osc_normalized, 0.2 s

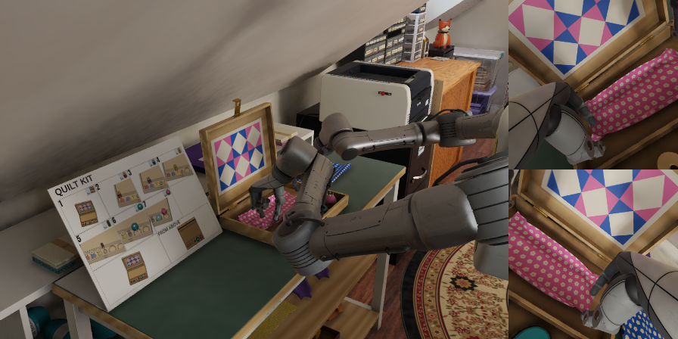R 693 -315 55, -7 1 -100, 100 -1 -7, 15, tips 15 29 134, 16 73 135, 7 47 80, -11 43 71. L 691 -109 55, -7 0 -100, -100 0 7, 16, tips 15 -28 135, 17 -73 135, 7 -47 80, -11 -43 71. Base. Camera 30 950 738, 51 -76 -40, -83 -56 0

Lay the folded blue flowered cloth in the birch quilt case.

[-0.042, 0.064, 0.172, 0.000, 0.000, 0.000, 0.71, 0.000, 0.000, 0.000, 0.000, 0.000, 0.000, 0.000, 0.000, 0.000, 0.000, 0.000, 0.000, -0.041, 0.063, 0.168, 0.008, -0.011, 0.001, 0.70, 0.000, 0.000, 0.000, 0.000, 0.000, 0.000, 0.000, 0.000, 0.000, 0.000, 0.000, 0.000, 0.000, 0.000, 0.000]
